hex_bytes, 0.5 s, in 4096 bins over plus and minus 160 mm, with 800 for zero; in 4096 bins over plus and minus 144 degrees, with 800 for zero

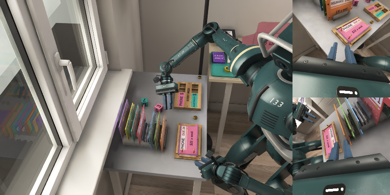R 61 1061 1076, 1 59 -80, -89 37 26, 15. L 186 1091 755, -43 57 70, 85 0 52, 25. Base. Camera 1161, -3 68 74, 100 5 0

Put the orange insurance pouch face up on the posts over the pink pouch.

86589B83F7CF85071EDCA800800800800800800C5B800800800
